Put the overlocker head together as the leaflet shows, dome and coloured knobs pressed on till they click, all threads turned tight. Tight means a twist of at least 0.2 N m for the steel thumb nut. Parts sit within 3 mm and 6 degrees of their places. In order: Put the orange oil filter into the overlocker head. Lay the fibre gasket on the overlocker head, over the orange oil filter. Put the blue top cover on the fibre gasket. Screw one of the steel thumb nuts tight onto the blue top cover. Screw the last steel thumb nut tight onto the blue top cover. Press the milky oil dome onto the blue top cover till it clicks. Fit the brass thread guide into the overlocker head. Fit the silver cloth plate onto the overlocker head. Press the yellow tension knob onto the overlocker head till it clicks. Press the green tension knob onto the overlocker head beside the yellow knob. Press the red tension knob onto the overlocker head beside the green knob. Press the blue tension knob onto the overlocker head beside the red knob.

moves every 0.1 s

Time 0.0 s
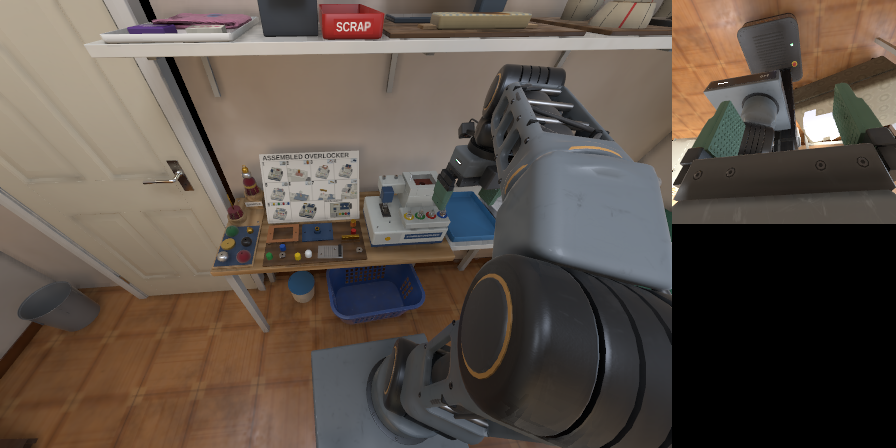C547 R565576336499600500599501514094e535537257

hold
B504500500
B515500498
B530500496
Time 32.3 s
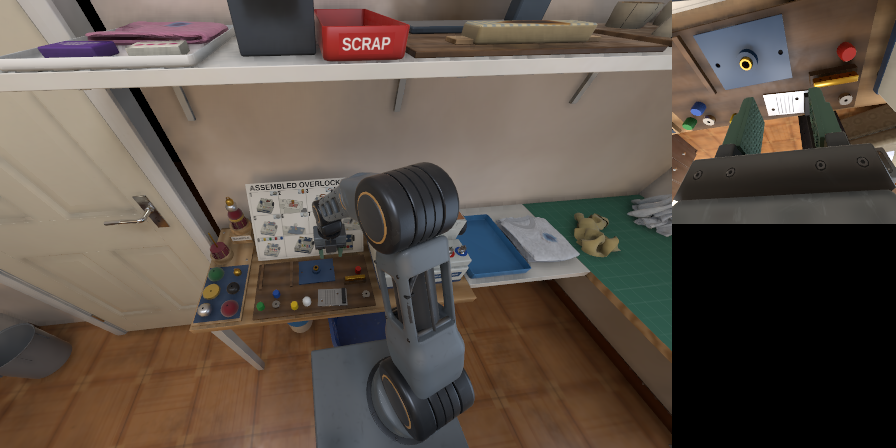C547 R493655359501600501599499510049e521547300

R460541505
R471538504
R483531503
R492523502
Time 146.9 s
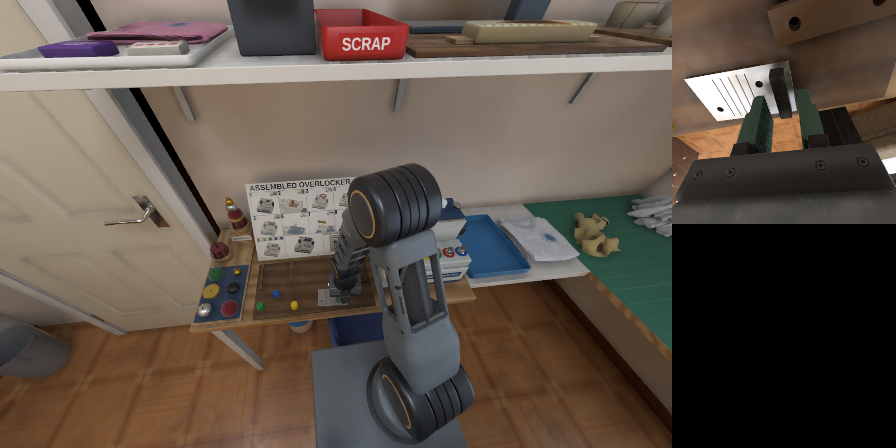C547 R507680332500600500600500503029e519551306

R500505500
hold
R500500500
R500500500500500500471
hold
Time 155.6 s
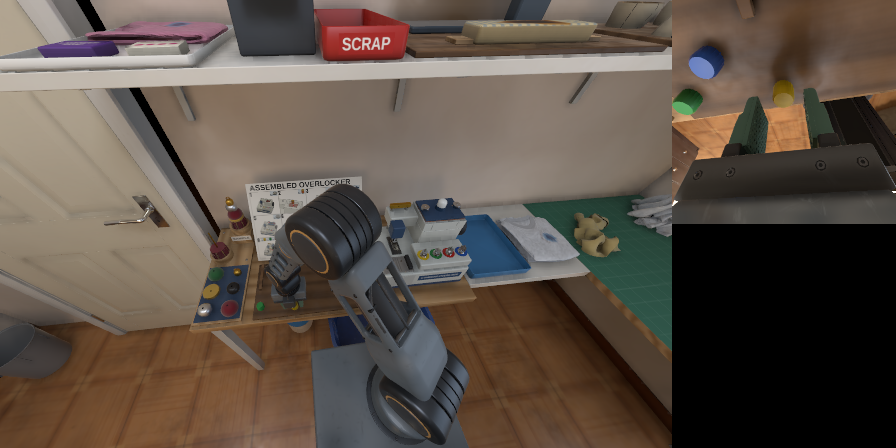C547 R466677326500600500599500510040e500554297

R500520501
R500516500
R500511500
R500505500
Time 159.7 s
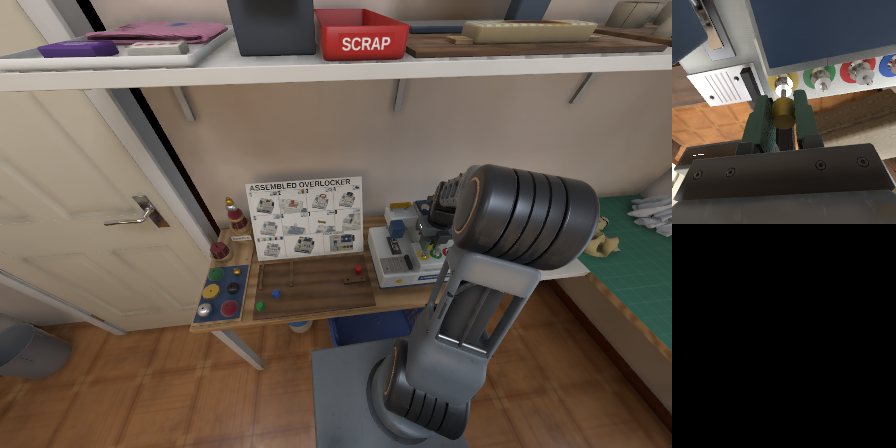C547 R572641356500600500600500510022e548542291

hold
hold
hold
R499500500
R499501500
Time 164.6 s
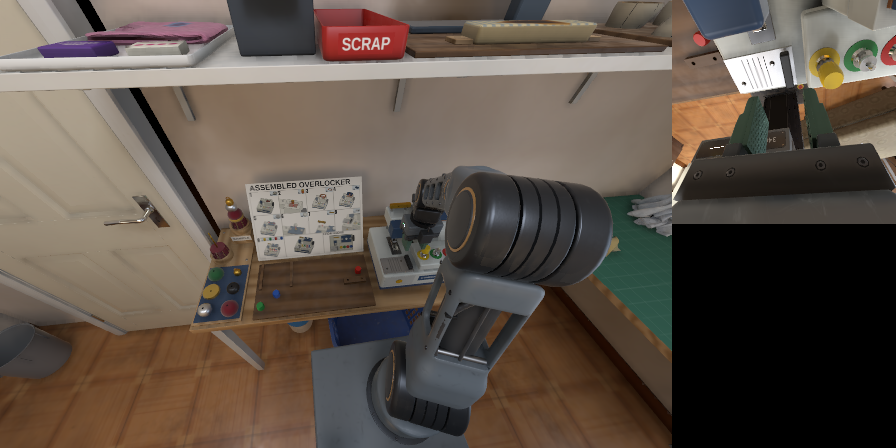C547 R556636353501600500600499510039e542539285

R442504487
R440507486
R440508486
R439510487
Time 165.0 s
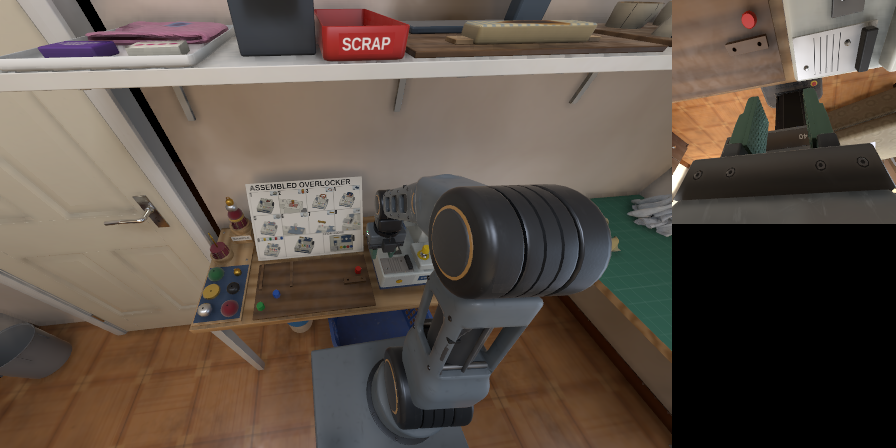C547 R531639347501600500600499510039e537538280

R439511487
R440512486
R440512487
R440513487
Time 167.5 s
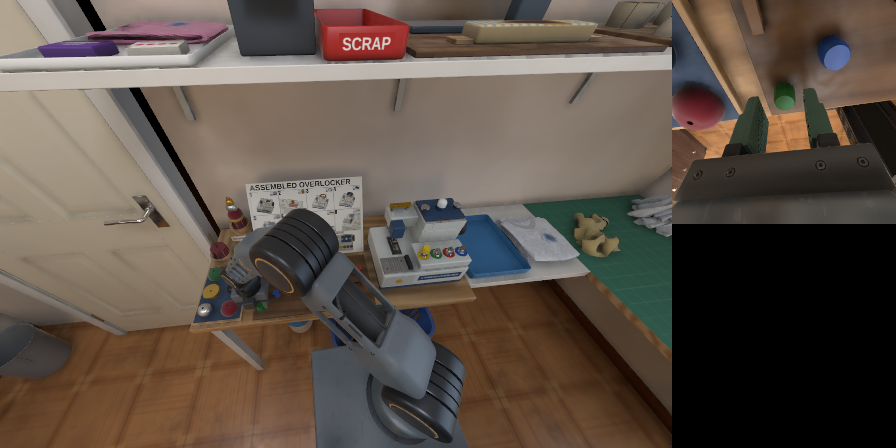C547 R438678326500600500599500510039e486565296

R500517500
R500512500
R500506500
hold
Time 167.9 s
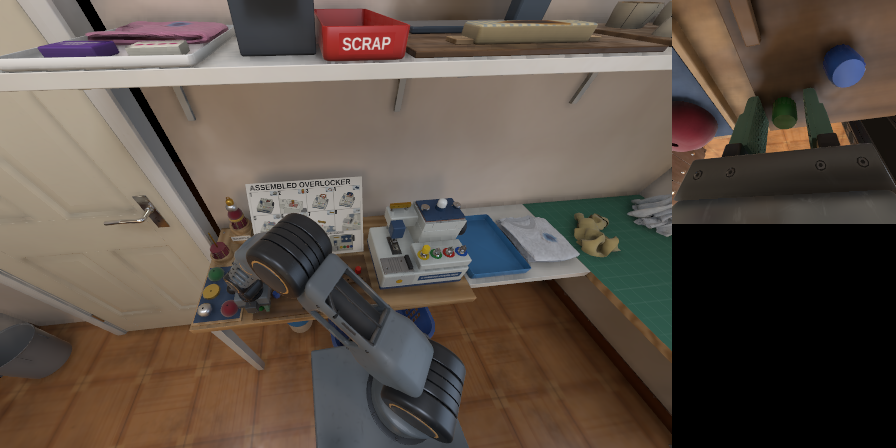C547 R438684326500600500599500510039e484568298

R500500500
R500500500500500500461
hold
hold
hold
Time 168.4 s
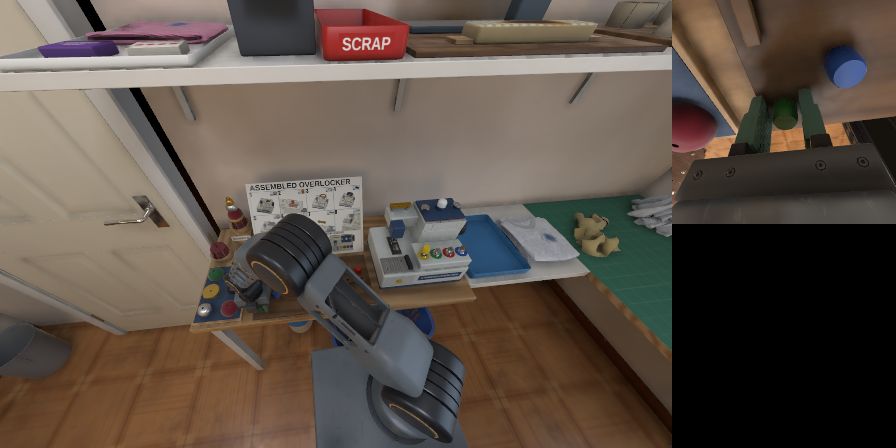C547 R438684326500600500599500510027e484568298

hold
hold
hold
hold
R501489500
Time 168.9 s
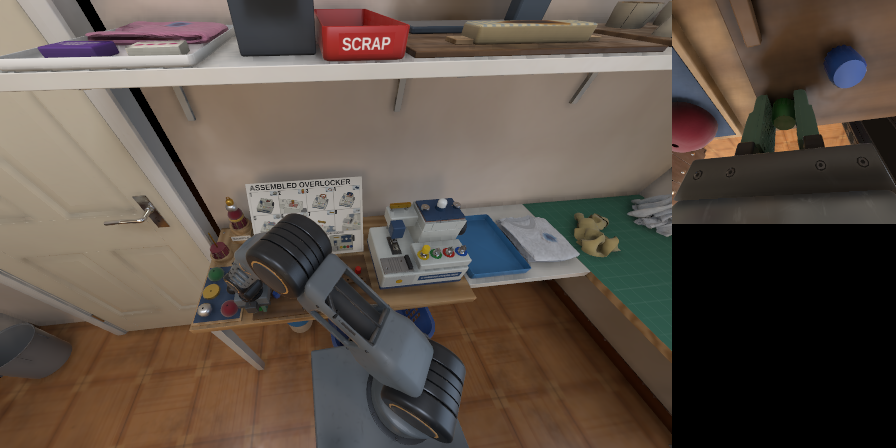C547 R438684326500600500599500510023e484568298

R505478501
R519470504
R533469507
R547470511
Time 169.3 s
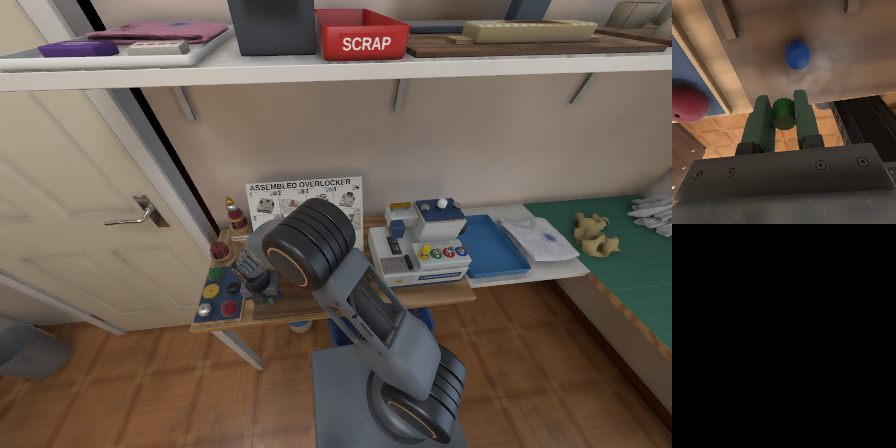C547 R448671328499600500599501510023e492559296

R555472512
R558475513
R559477513
R560478513
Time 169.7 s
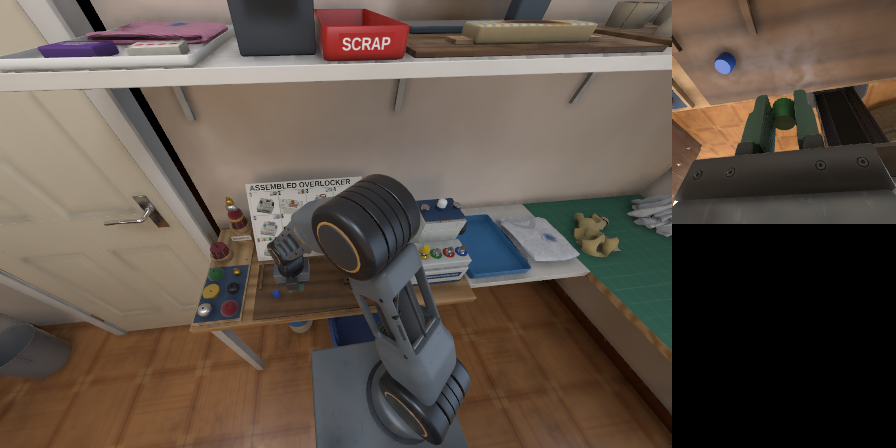C547 R473660333499600500599501510023e509548293

R561479513
R561481514
R560482514
R560482514
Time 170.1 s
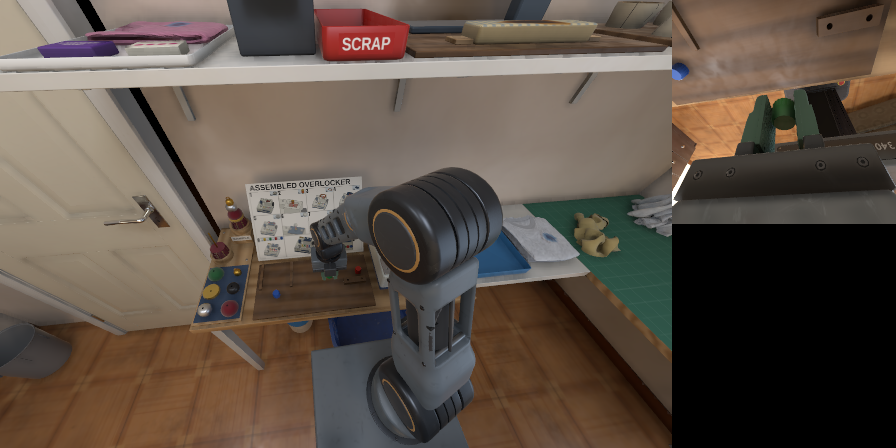C547 R498652339499600500599501510023e524541288

R561482513
R562483513
R562483514
R563484514
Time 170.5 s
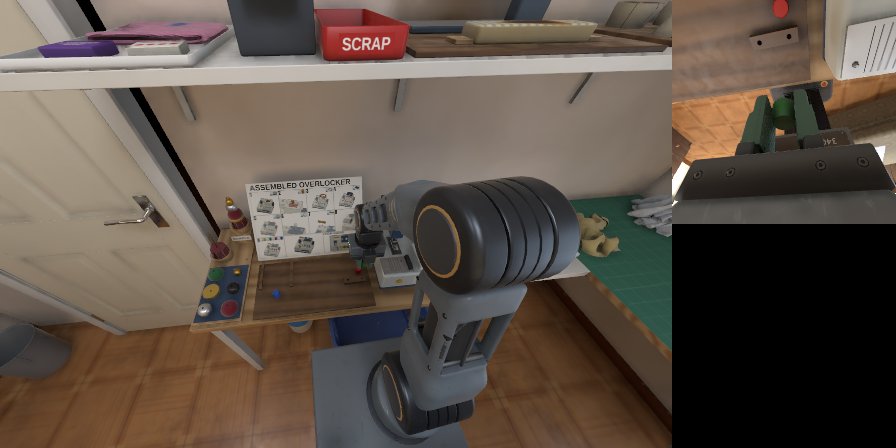C547 R524645344499600500599501510023e534538282

R563485514
R563486514
R562486515
R563487515
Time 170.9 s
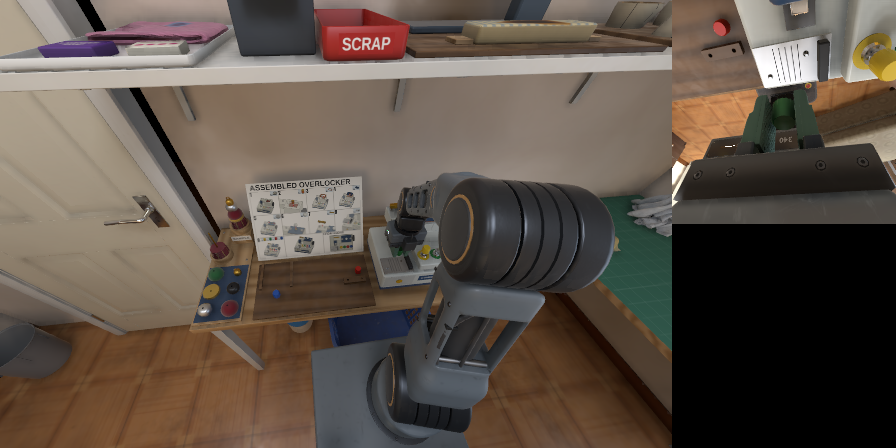C547 R551638350499600500599501510023e540538282

R563490514499501499500
R562493513
R557496513500500499500
R547501511
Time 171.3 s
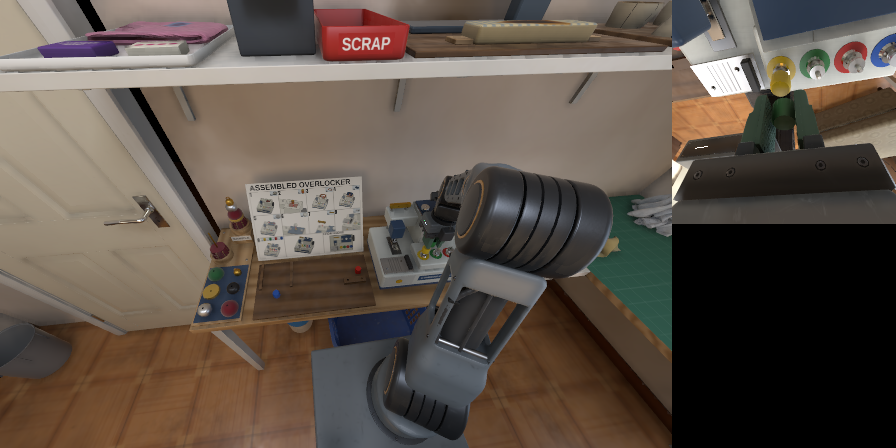C547 R576636356499600500600501510023e547541288

R535507508
R520513505500500499500
R508516503
R502511501
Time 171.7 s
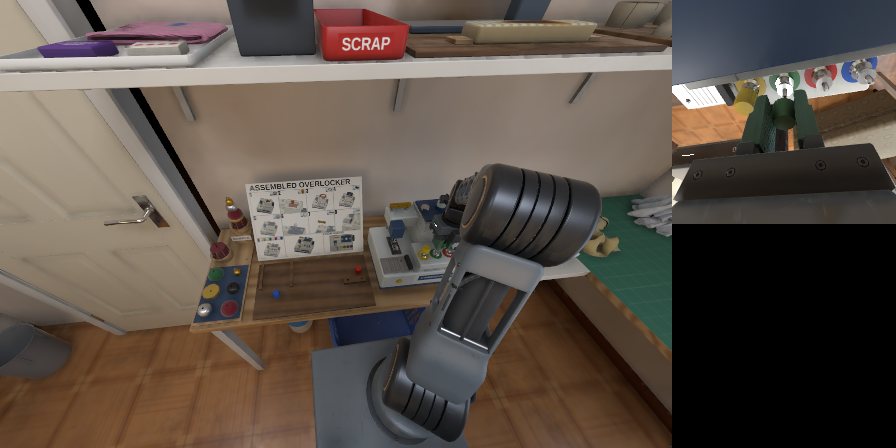C547 R583641357500600500600500510023e552544294

hold
hold
hold
R500500501
R500501501
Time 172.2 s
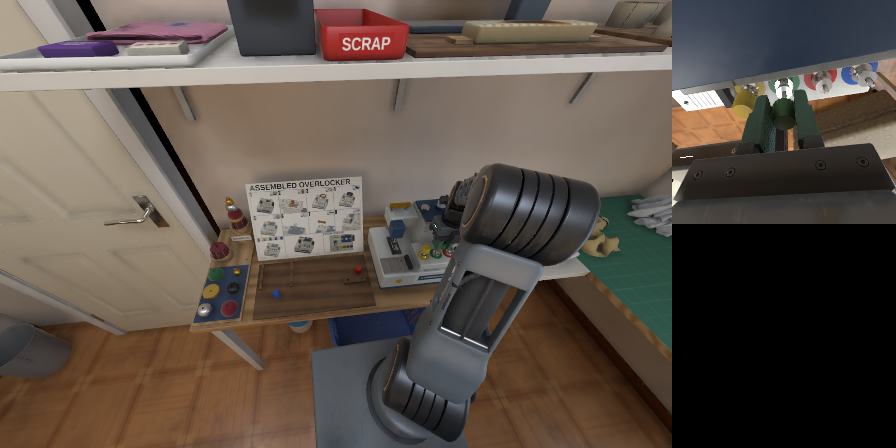C547 R583641357500600500600500510023e552544294

R500503502
R500504502
R500505501
R500505500
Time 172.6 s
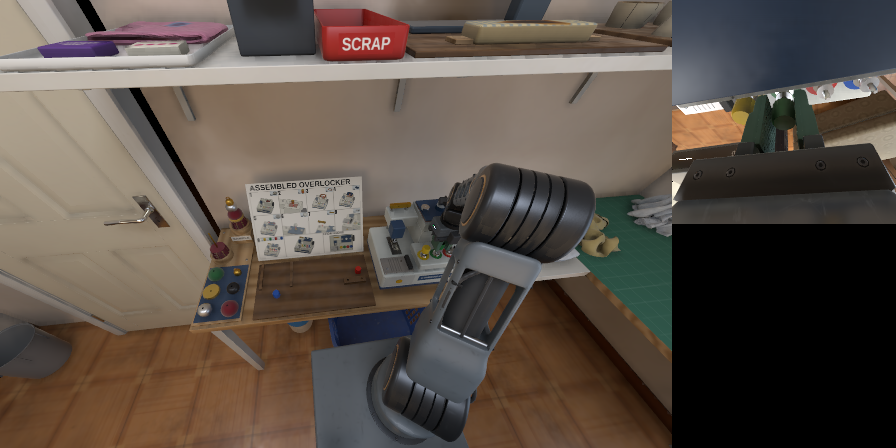C547 R583643358500600500600500510023e553545295

R500505500
R500505500
R500505500
R500505500
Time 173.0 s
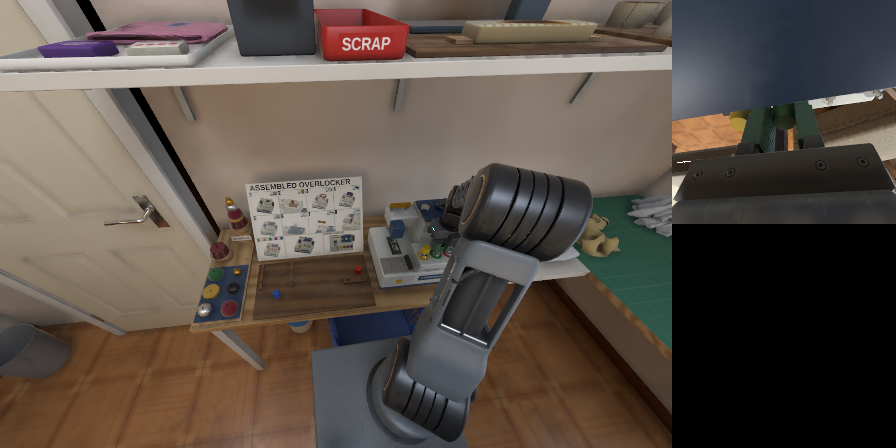C547 R583645358500600500600500510023e553545296

R500505500
R500506500
R500505500
R500507500
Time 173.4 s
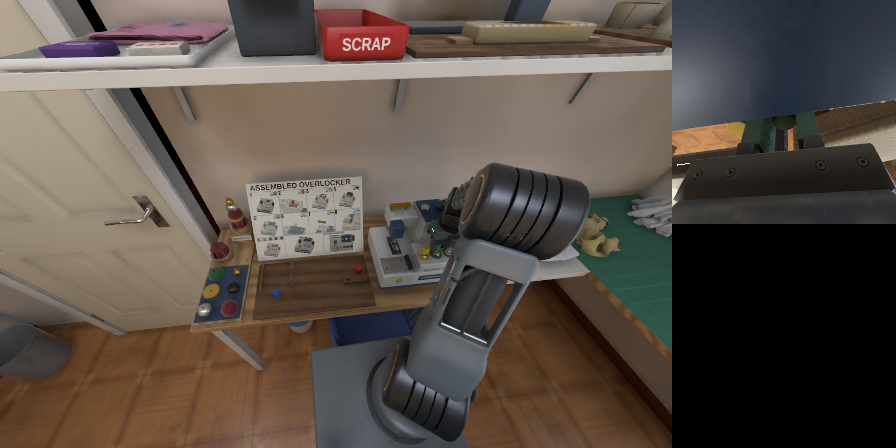C547 R583647358500600500600500510023e554546297

R500510500
R500512500
R500514500
R500515500
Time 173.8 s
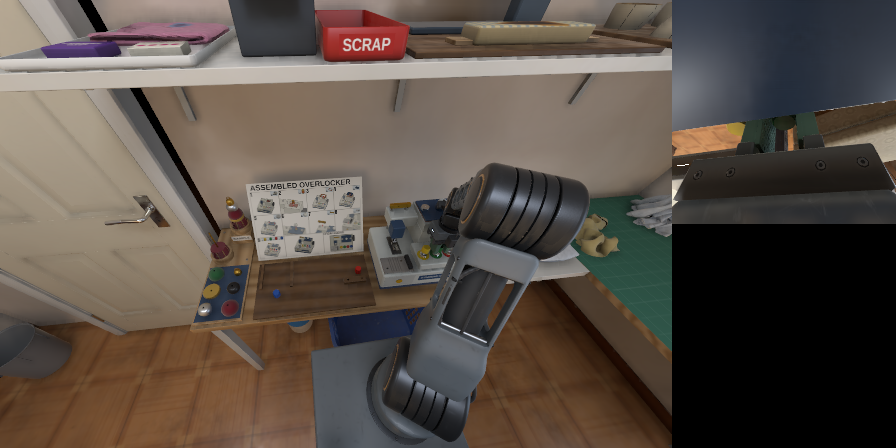C547 R583647359500600501600500510023e554546298

R500501501
hold
hold
hold
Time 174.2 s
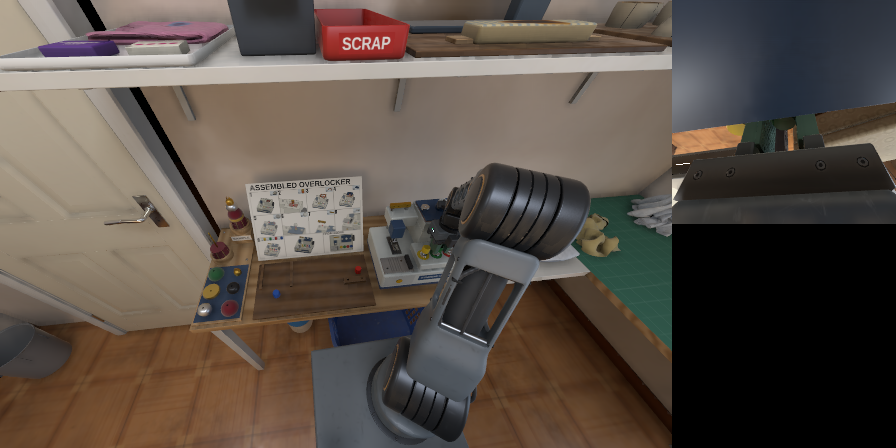C547 R583647358500600500600500510023e554546297

hold
hold
R500500500
R500499500
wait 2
R500499500500500500510
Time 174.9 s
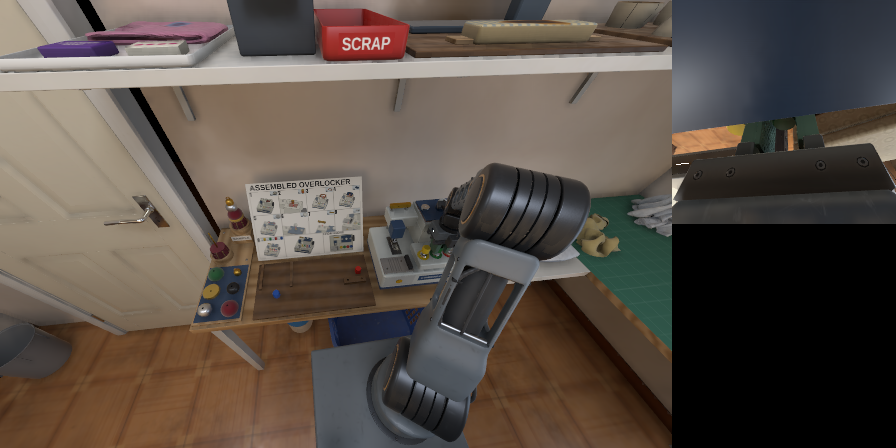C547 R583647358500600500600500510023e554545297

hold
hold
hold
hold
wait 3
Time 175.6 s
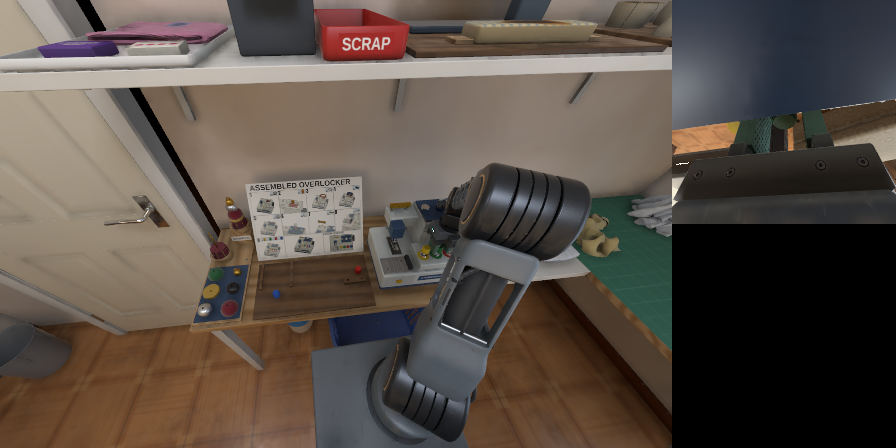C547 R583646358500600500600500510033e554545297

R500489500
R498478500
R491474500
R482477501500500500507
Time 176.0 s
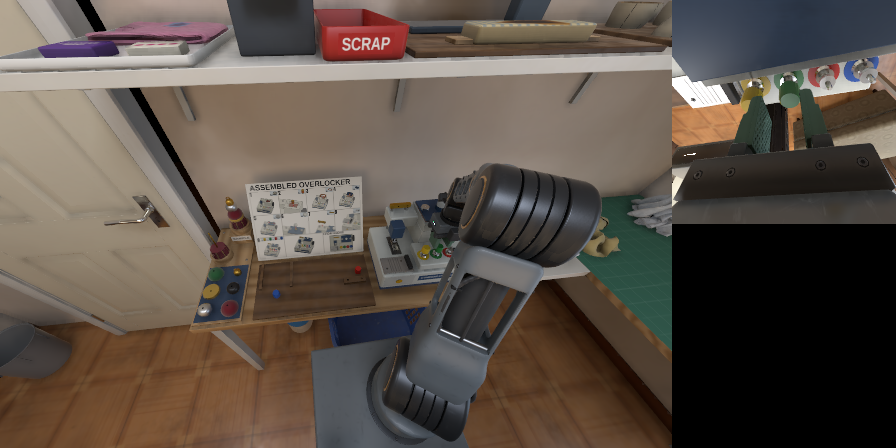C547 R580638358500600500599500510033e551543293

R466485502
R451494502
R441503502
R439510502
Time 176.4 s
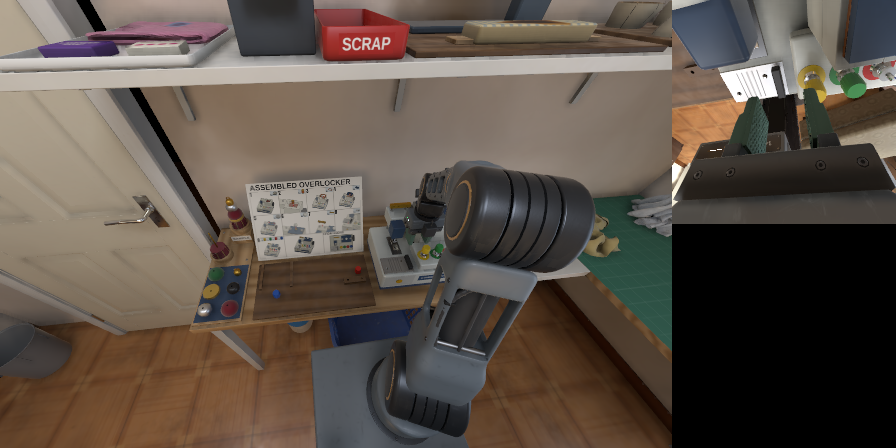C547 R559636359500600500599500510040e544541289

R439517502
R440522503
R443528502
R447534502
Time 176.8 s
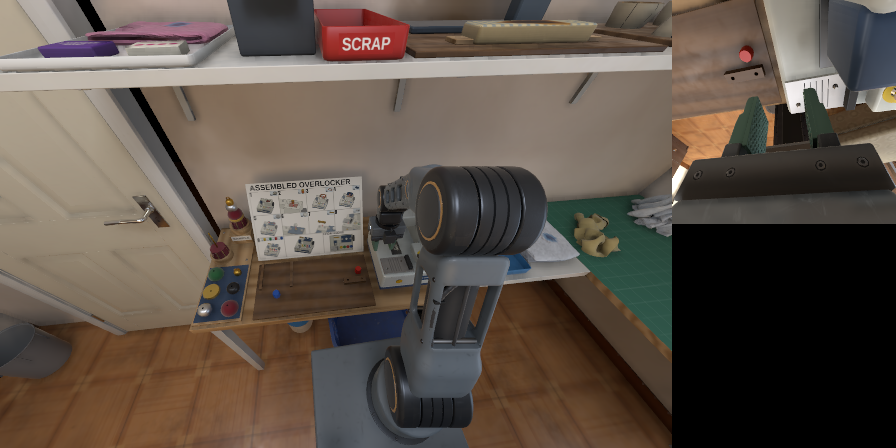C547 R534646360501600500600499510040e537542293

R456540501500499501500
R467543501
R478544501
R487541501
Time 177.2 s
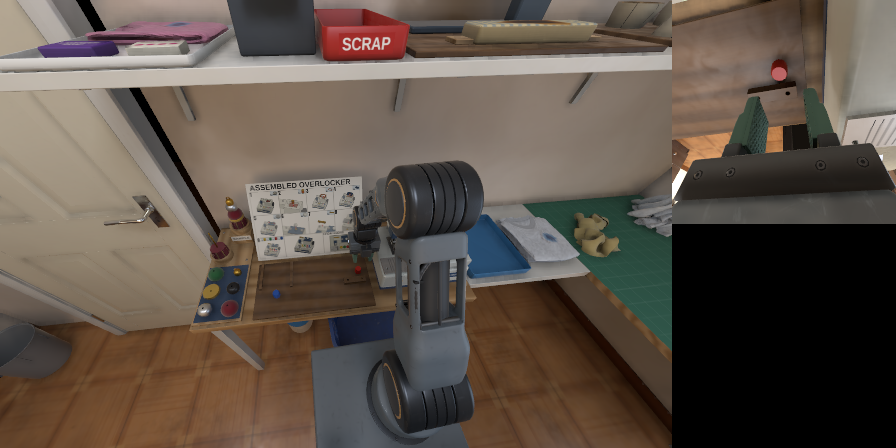C547 R522664360500600499599500511040e531548305

R494533500
R498523500
R500511500
hold
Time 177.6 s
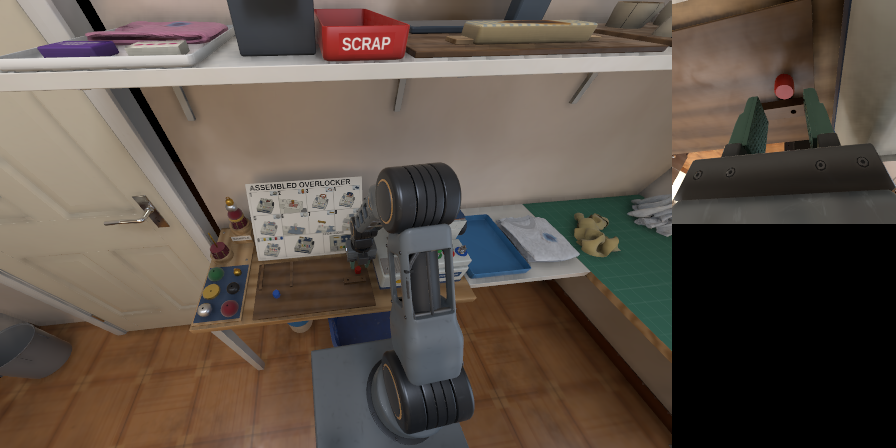C547 R521672360500600500599500511040e529553312

hold
R500500500
R500502500
R500510500
R500517500
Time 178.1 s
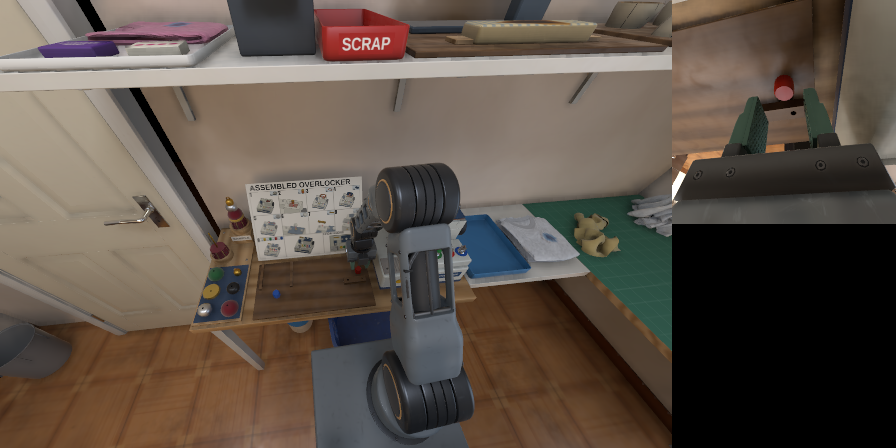C547 R521674360500600500599500511040e529554313

R500521500
R500521500
R500517500
R500511500
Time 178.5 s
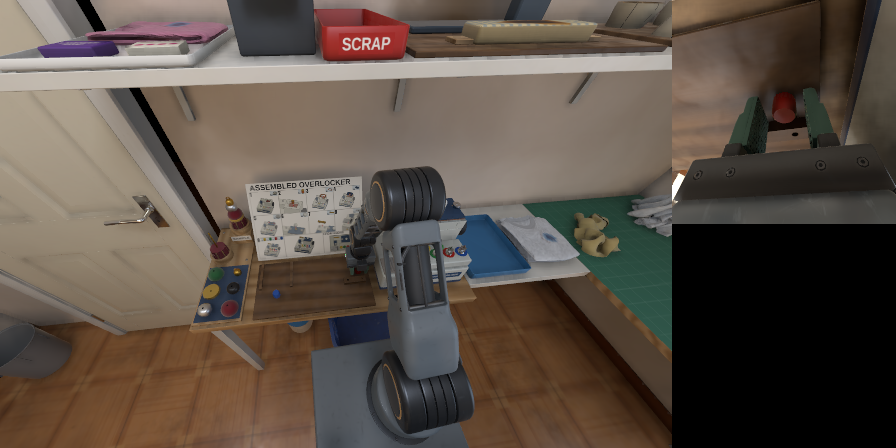C547 R521683360500600500599500511040e528559319

R500505500
R500502500
hold
R500500500500501500460
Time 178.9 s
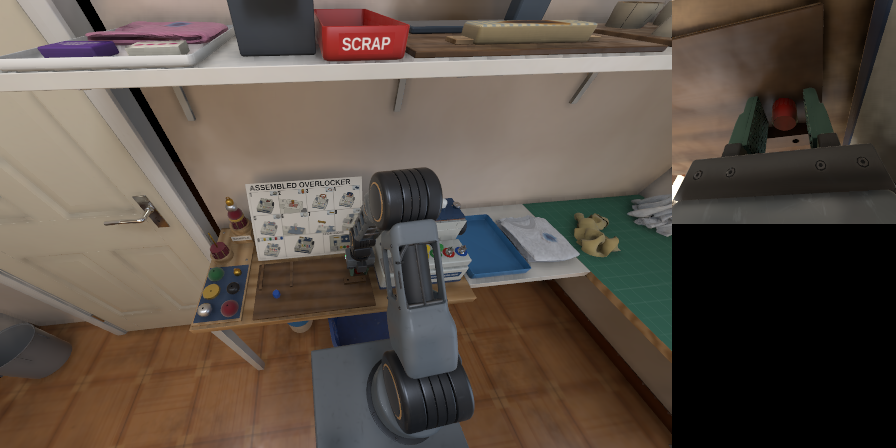C547 R521684360500600500599500510040e528560320

hold
hold
hold
hold
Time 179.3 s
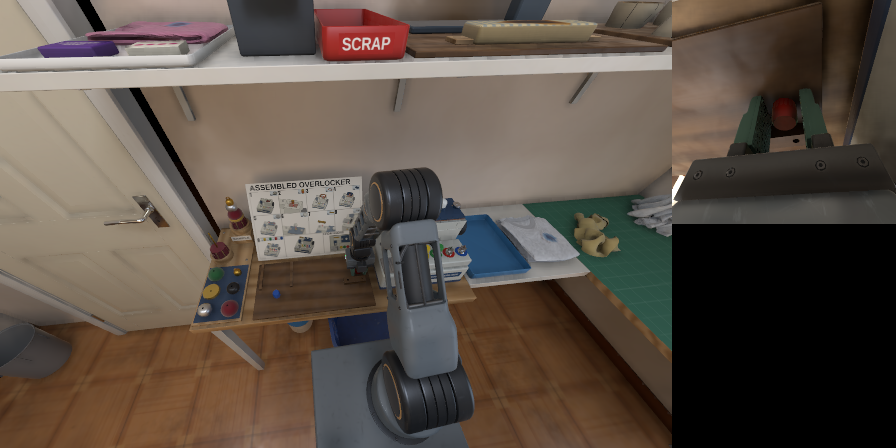C547 R521684360500600500600500510028e528560320

hold
hold
hold
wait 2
R500489500
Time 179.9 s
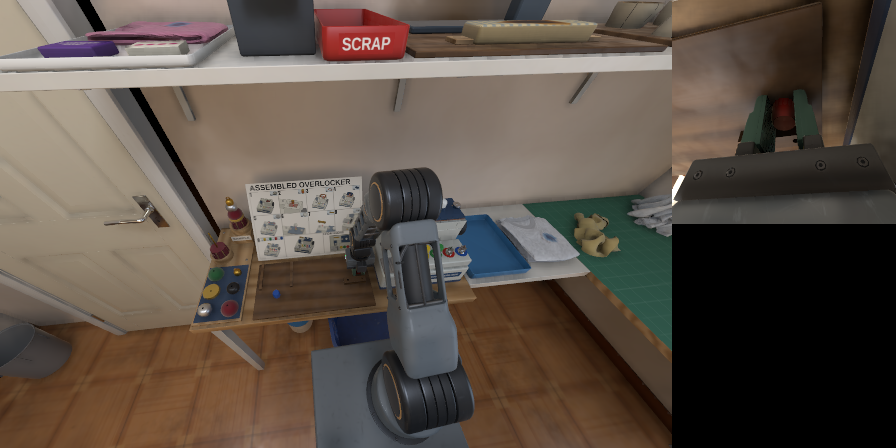C547 R521684360500600500600500510023e528560320

R501475500
R503460500
R506451500
R512444499500500499500
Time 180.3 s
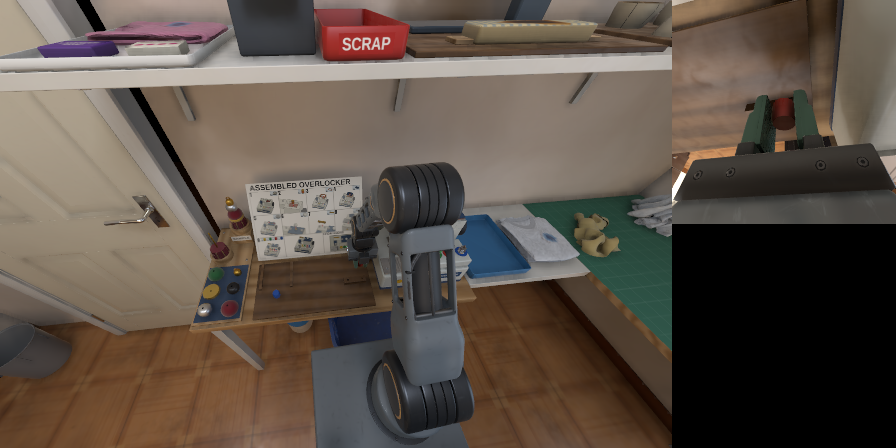C547 R522668360500600500600500510023e530551309

R520443499
R529446500
R537453500
R546462499
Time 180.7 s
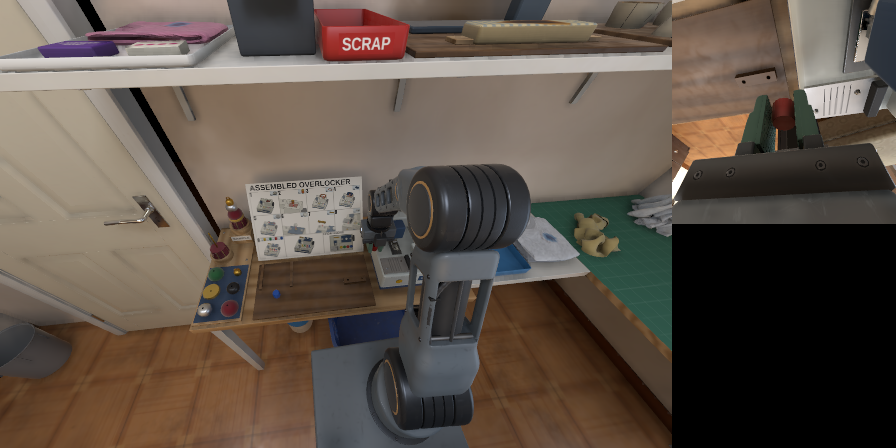C547 R534645360500600500599500510022e536542294

R553469499
R559477499
R562485500
R563492499
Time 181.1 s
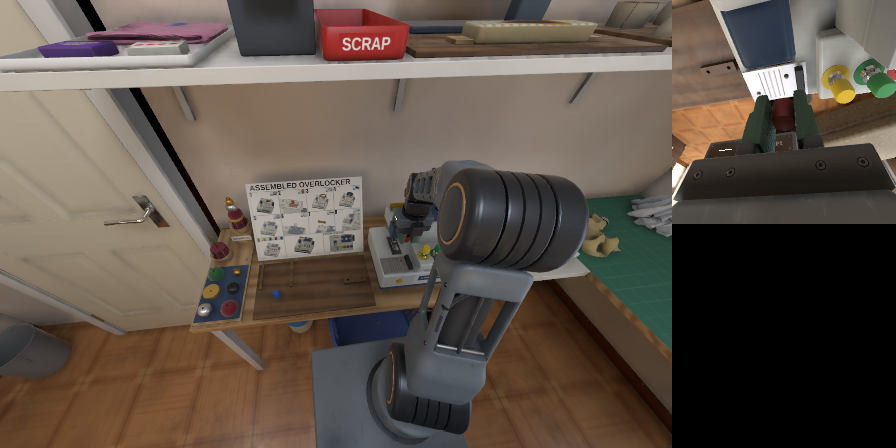C547 R558635359500600500599500510022e543540289

R563497499
R562501499
R559505499
R550510500
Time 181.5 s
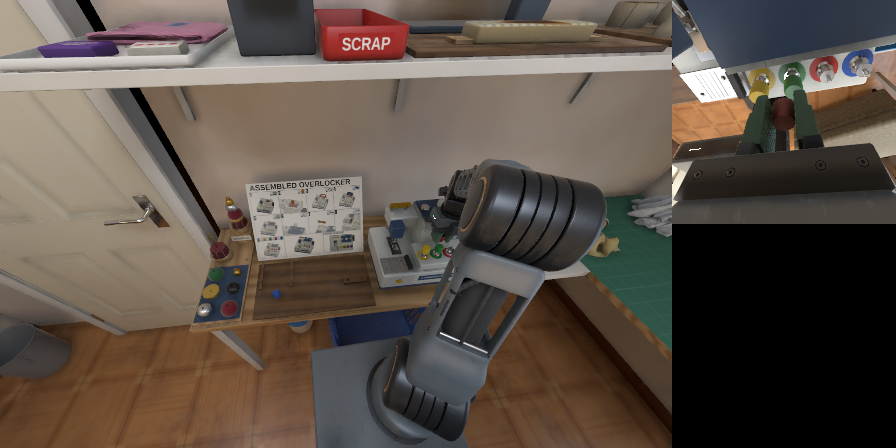C547 R583634359500600500599500510022e551543292

R538513500
R522516500
R509516500
R502511500
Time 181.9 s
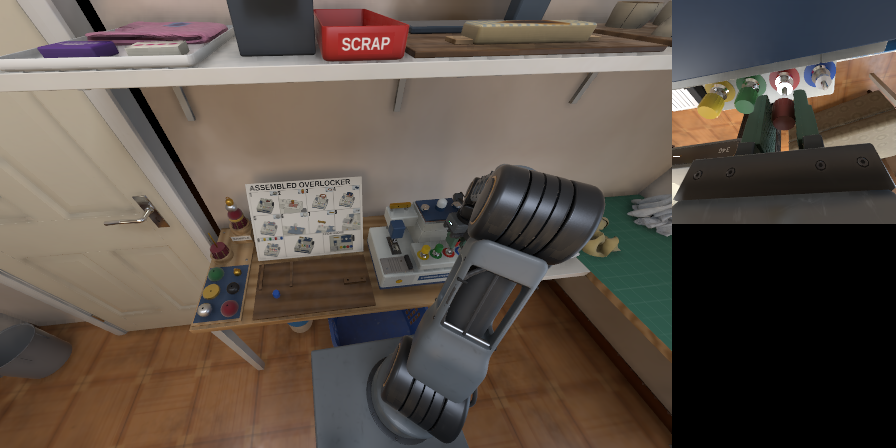C547 R594641359500600500599500510022e557546296

hold
hold
hold
R500500501
R500502501
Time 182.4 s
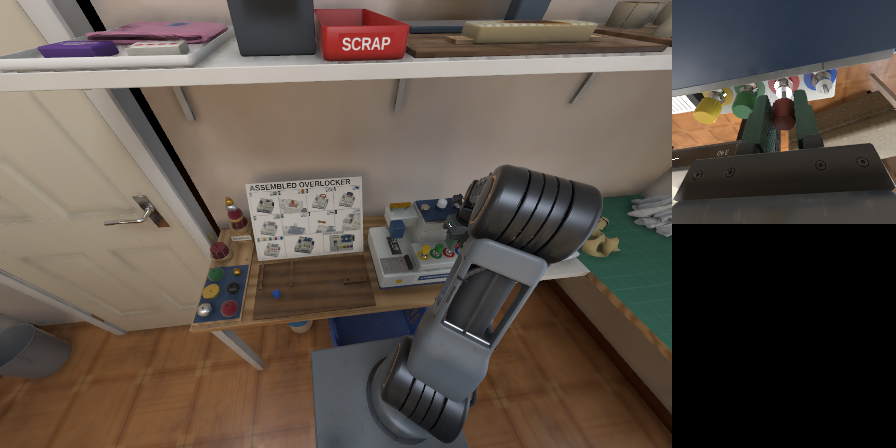C547 R594641359501600500599499510022e557546297

R500503501
R500504501
R500505501
R500506500
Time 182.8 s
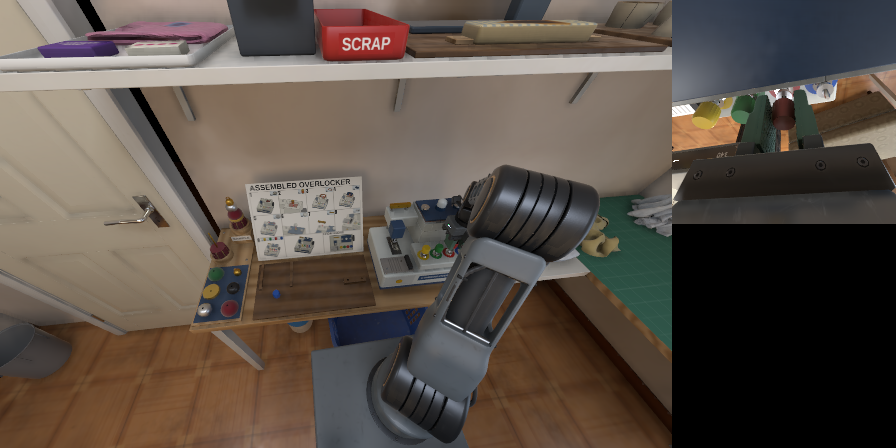C547 R594643359501600500599499510022e558547298

R500505500
R500505500
R500505500
R500506500
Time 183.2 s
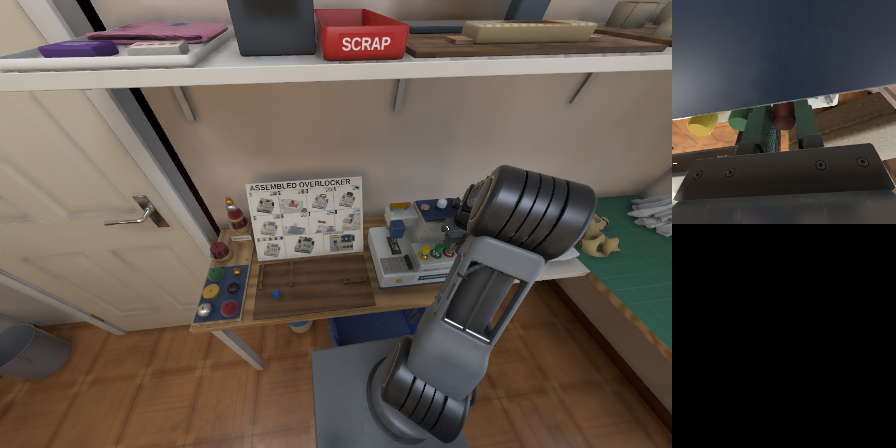C547 R594646359501600500599499510022e558548299

R500505500
R500505500
R500506500
R500508500
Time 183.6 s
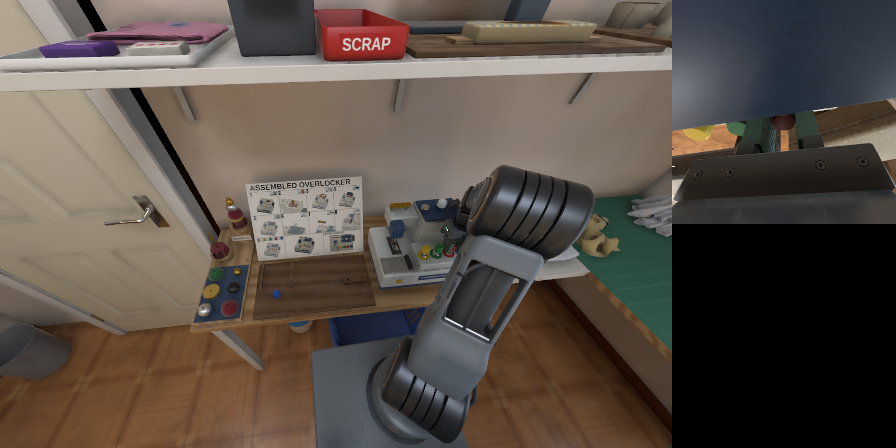C547 R594647359501600501599499510022e559548300

R500510500
R500512500
R500514500
R500516500
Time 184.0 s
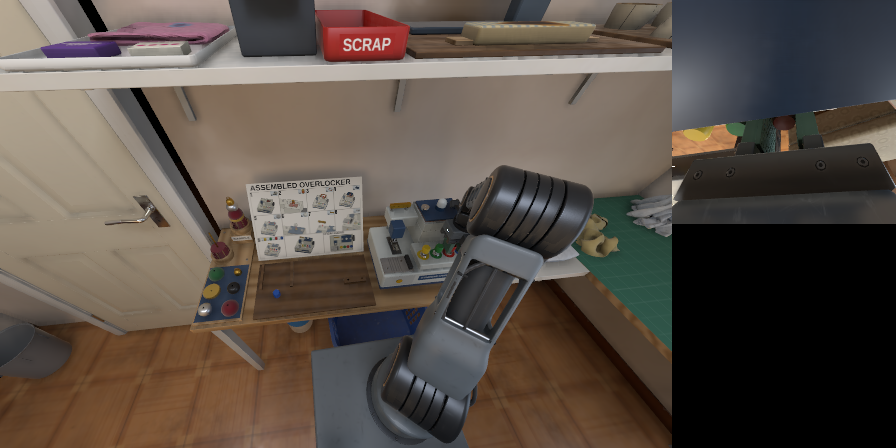C547 R594647360501600501599499510023e559548300

R500501501
hold
hold
hold
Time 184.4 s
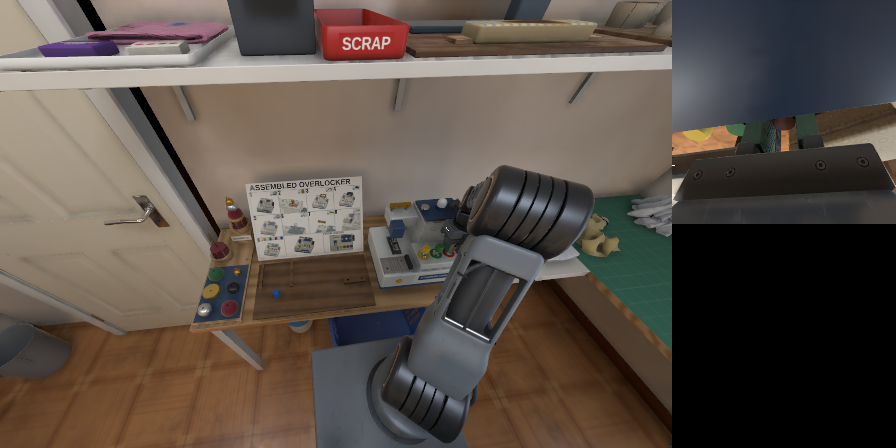C547 R594647359500600500599500510023e559548300

hold
hold
R500500500
R500499500
hold
hold
R500499500500500500511
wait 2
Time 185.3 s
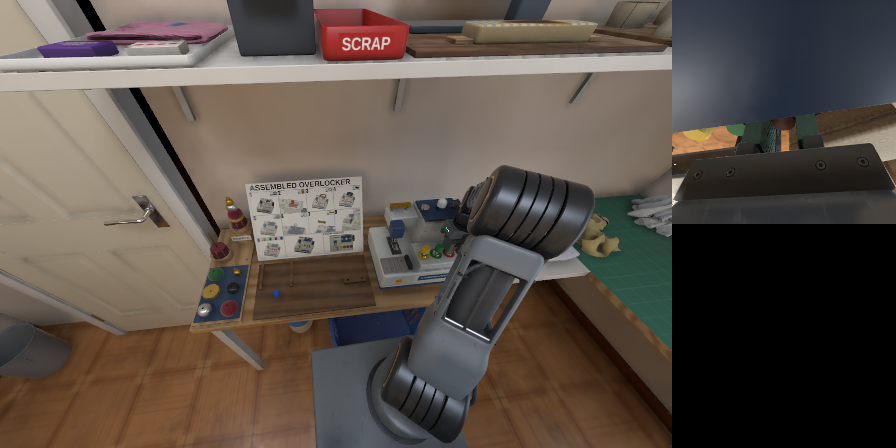C547 R594647359500600500600500510023e559548299

hold
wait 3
R500500500
hold
hold
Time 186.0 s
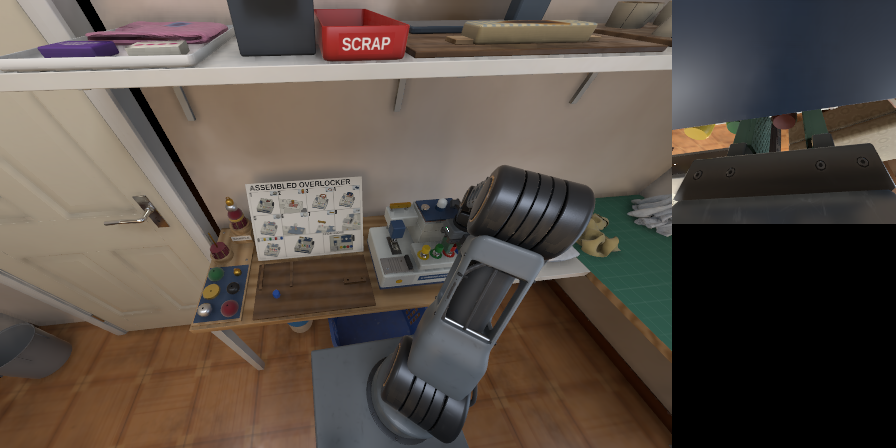C547 R594647359500600500599500510034e559548299

R500489500
R498478500
R489474498
R477476496500500500506
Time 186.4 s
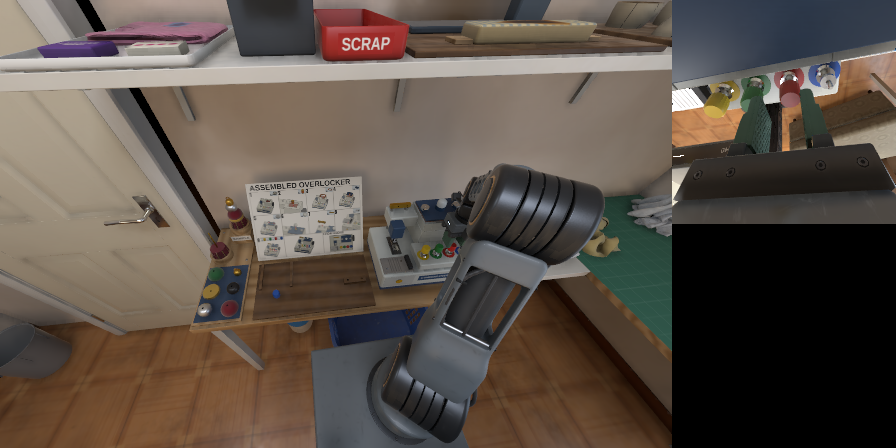C547 R591638358500600501600500510034e556545296

R459481494
R446487492
R439493491
R437498490
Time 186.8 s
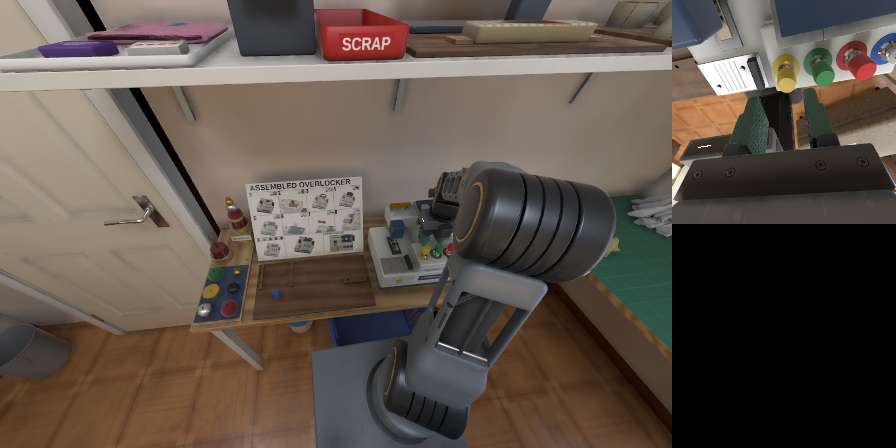C547 R568633355501600500599499510040e546540287

R436501490
R436503490
R435506490
R435508490
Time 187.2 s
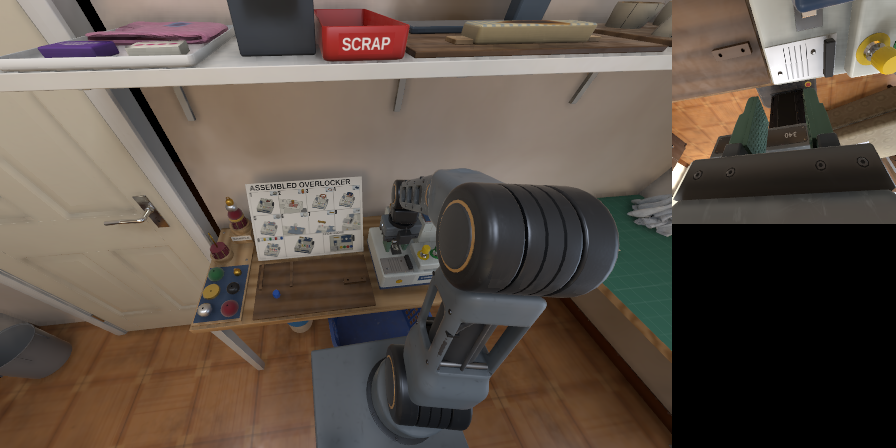C547 R540635351501600500599499510040e538538280

R436510491
R436511490
R437513491
R437515491
